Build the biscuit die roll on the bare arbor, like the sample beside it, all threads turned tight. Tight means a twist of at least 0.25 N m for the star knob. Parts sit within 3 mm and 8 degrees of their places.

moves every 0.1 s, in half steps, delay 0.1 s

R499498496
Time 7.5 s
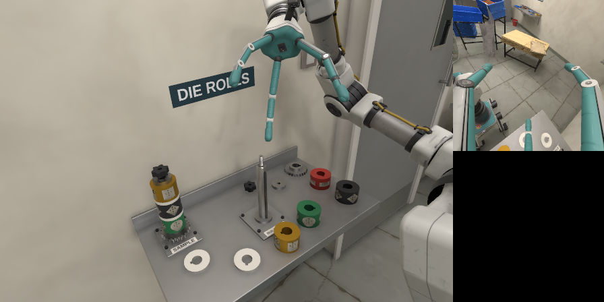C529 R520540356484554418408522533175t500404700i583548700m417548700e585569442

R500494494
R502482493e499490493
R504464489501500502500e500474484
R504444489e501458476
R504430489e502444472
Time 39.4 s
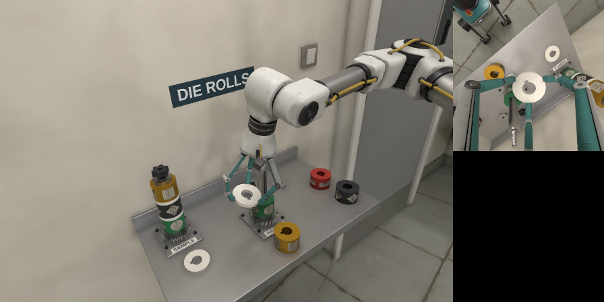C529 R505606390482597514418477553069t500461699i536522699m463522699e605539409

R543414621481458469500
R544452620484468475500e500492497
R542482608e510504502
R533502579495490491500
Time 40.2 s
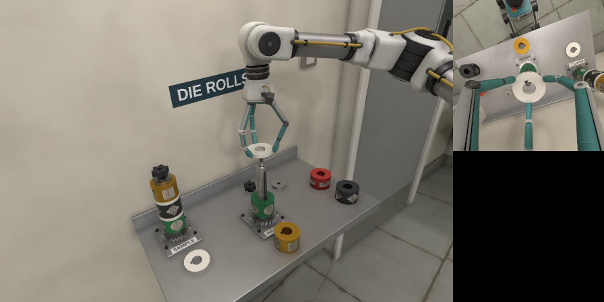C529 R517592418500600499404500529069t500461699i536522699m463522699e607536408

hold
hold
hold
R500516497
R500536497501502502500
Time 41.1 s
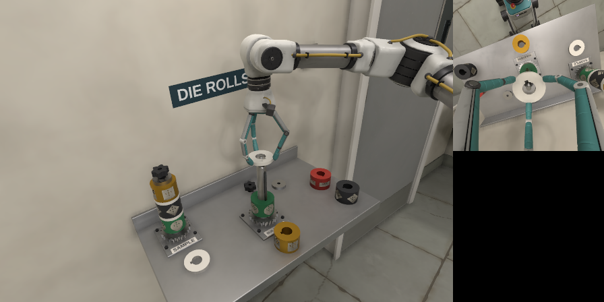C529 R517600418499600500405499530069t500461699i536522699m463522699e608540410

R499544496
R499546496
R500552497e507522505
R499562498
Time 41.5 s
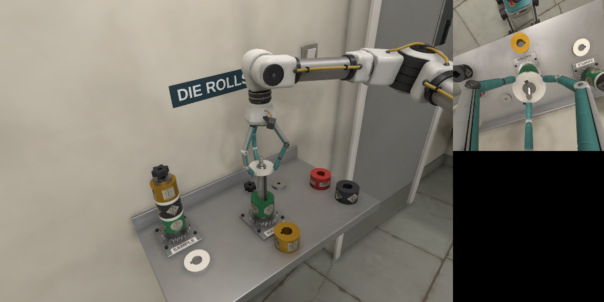C529 R517608418499600500405499530069t500461699i536522699m464522699e609544411

R500580497
R499598496
R500604497
R500598497
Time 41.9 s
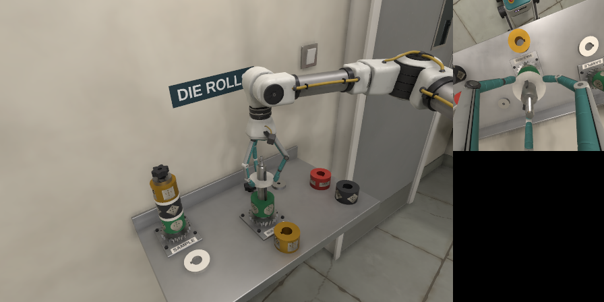C529 R517620418499600500405499530069t500461699i536522699m464522699e610549412

R500574497
R499552496501500502500e504522502
R499528496e506512500
hold
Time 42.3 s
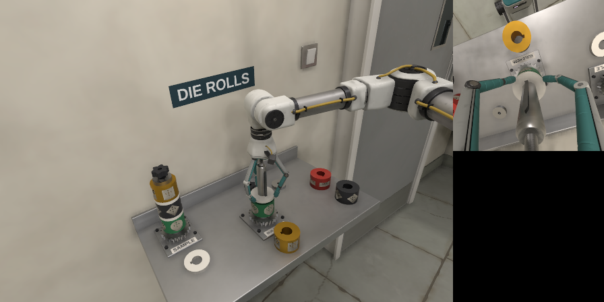C529 R517634418499600500405499530069t500461699i536522699m464522699e610556412

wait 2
Rm531481492
hold
Rt500511498i484491497m516490497
R500506497500498500500t500501500i500500501m501500500
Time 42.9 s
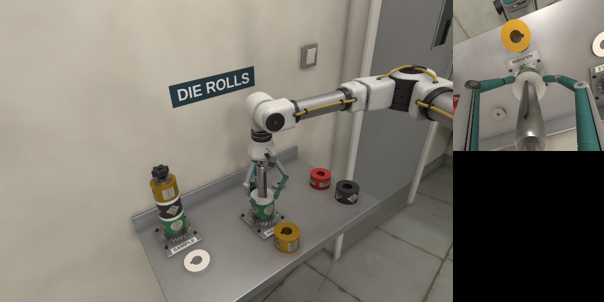C529 R517635418499600500405499530070t500461699i536522699m464522699e610556412

R500492497t500499500i501500500m499501500
R500470497500500500500t500499500i501501500m499501500
R500432497t500498500i501501500m499501500
R500388497t500498500i502501500m498501500
R503356497t500491500i507503500m493504500e501432492
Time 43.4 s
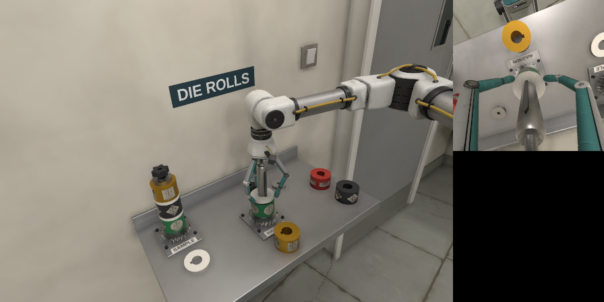C529 R517632418499600500404499530074t500458699i538523700m462523699e610555412

R509340498t500486500i511505499m489505500e504426489
R527352504t500488501i509505500m492504500e519432489
R552378509i505503500e546448490
R585426517503504500500m499500500
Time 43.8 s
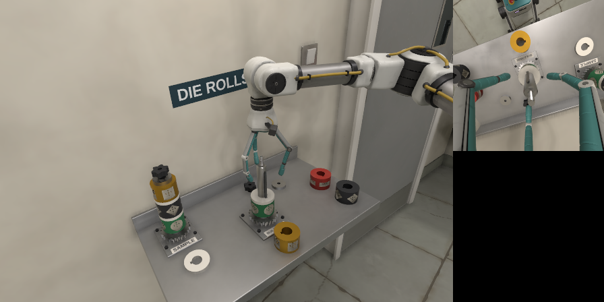C529 R519609419498600501405498530097t500445699i547527699m452528699e611544411

R614478524508510501500
R635522527521520503500
R645552526535532507500
R647566522543542511500
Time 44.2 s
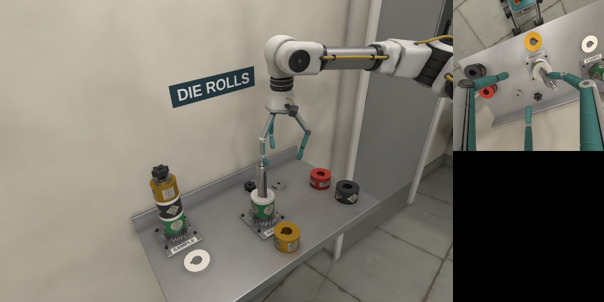C529 R531601422498600503405497532100t500444700i549528700m452528699e626542410

R646574520544548512500e659552462
R643576520536552509500
R641576524524554503500
R640576528510554497500
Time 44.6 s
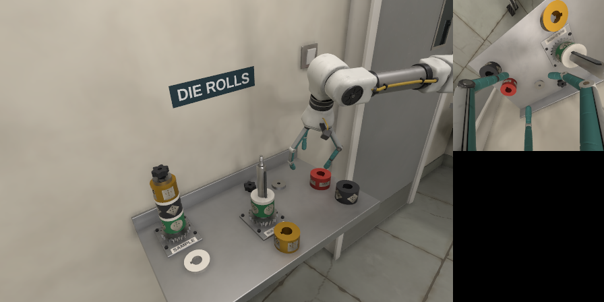C529 R558613429496596528417481553100t500444700i549528700m452528699e651550405

R638576533499554490500
R632580532494548490500
R622584530494536490500
R598582522496524493500e554528465
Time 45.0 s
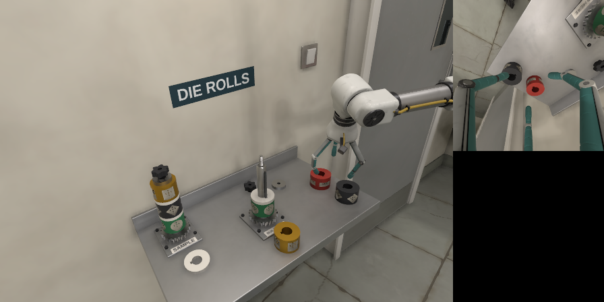C529 R580625434507595531435481574100t500444700i549528700m452528699e665557398

R564570514
R534556506
R513540500
R503524497
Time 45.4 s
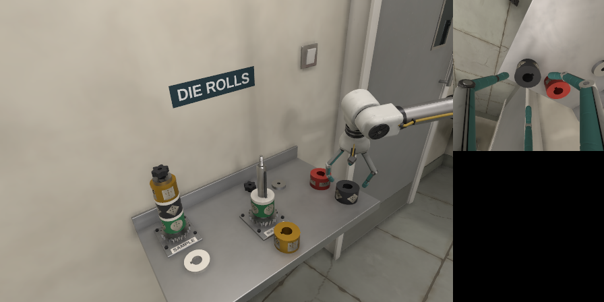C529 R593637437513595528443484581100t500444700i549528700m452528699e672561394

hold
hold
hold
hold
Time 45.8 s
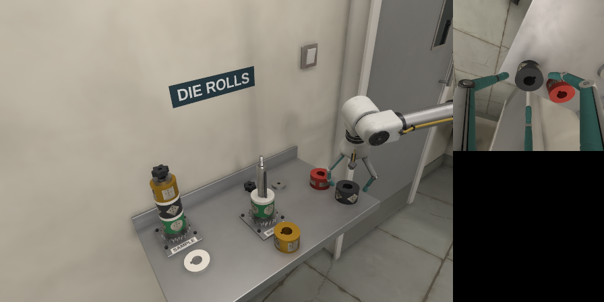C529 R594641437514595528443484581100t500444700i549528700m452528699e672562394

R500522500t500505500i496497500m505497500
R498544501
R498562501i496497500
R500562500t500505500i496498500m504497500
R499548498t500505500i496498500m504497500
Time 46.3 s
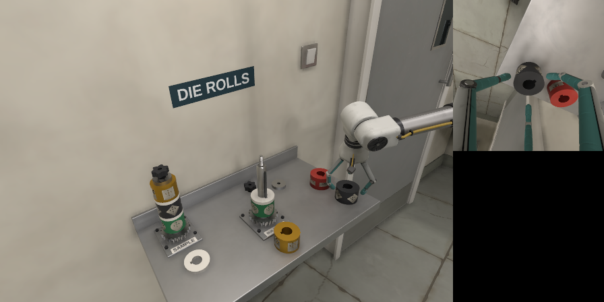C529 R594646437514595528443485581090t500448700i545526700m456525699e672564394

R500530497t500505500i496498500m504498500
R500516497t500505500i496498500m505498500
Rt500505500i496498500
Rt500505500i496498500m500500501
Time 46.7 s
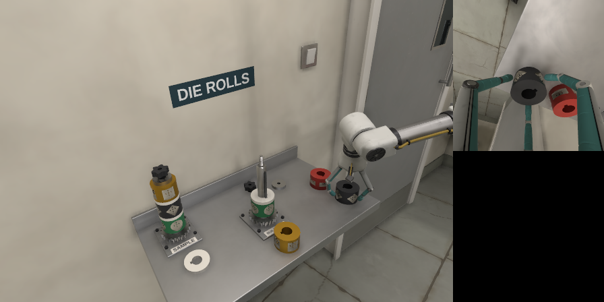C529 R594653438514595528443484581080t500454700i541523700m460523699e671566395

Rt500505500i496497500m499500500
Rt500500499i496497500
Rt500505499i494496499m507496499
Rt500515497i482490496m519489496
Rt500524495i472484493m530483493
Rt500525495i469482492m531482493
Ri470482492m530482493
